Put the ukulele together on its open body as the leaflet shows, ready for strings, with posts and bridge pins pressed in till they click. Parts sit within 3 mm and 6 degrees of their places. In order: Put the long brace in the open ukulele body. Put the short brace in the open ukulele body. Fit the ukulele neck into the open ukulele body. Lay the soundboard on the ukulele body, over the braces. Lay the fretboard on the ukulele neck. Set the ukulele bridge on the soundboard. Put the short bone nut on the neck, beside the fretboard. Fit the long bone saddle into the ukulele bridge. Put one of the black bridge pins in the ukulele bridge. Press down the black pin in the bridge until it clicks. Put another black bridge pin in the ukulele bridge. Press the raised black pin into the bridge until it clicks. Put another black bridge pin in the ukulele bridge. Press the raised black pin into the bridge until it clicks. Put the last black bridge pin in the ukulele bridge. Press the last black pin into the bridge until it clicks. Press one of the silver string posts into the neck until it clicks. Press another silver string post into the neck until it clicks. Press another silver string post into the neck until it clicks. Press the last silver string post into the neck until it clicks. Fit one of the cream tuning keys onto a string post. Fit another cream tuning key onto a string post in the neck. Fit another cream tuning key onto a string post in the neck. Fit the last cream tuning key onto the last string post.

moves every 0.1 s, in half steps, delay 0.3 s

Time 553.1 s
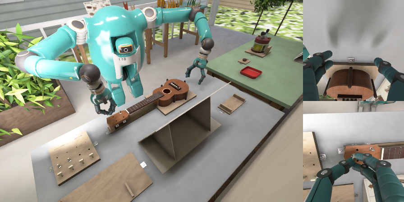C542 R444629375504600509580491560000t500494645i512510647m488503644e370571393 L568646463476596484557500418090t500554645i512447647m488447647e575565543

hold
R500506500
R500512500498500500500
R500510500
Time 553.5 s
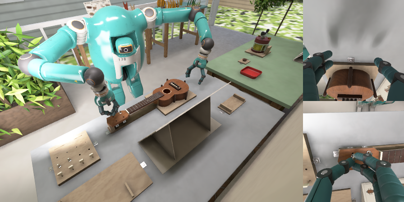C542 R445633377505599510580490560000t500494645i512510647m488503644e371573393 L568646463476596484557500418090t500554645i512447647m488447647e575565543

R500504500
R500506500
R500510500
R500512500
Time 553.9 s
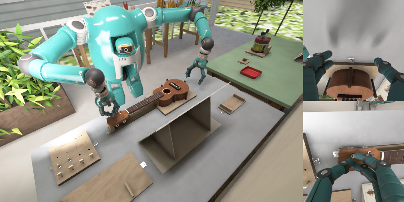C542 R445635377505599509580490560000t500494645i512510647m488503644e371574393 L568646463476596484557500418090t500554645i512447647m488447647e575565543

R500510500
hold
hold
hold
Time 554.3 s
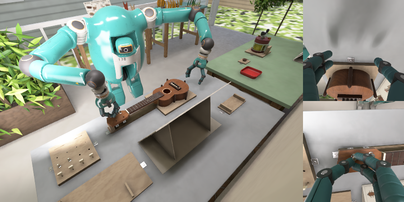C542 R445637377505599509580490560000t500494645i512510647m488503644e371575393 L568646463476596484557500418090t500554645i512447647m488447647e575565543

R500504500t500513493i500482491m500493497
R500506500t500514493i500481491
R500508500m500492497
R500510500t500514493i500481491
R500514500
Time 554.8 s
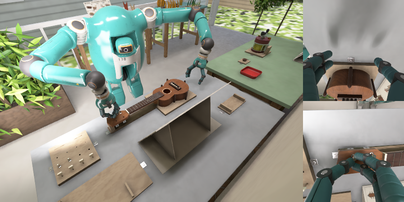C542 R445638377505599509580490560000t500494644i512510647m488502644e371575393 L568646463476596484557500418090t500554645i512447647m488447647e575565543

R498516500
R498518500
R500516500
hold
